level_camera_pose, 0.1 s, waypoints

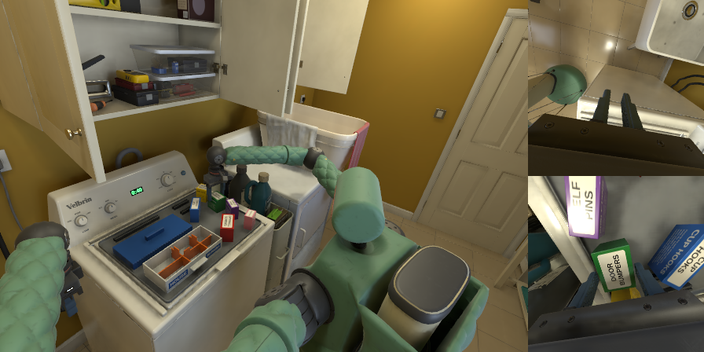R -158 712 1068, 0 100 0, -68 0 -73, 64. L -415 637 414, 0 100 0, -83 0 56, 20. Base. Camera 785, 5 48 88, 99 -10 0
R460678517500600500432500427064 L396659353500600500417500556020 B500500500

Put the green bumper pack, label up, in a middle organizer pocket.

R460678517500600500432500427061 L396659354500600500417500556020
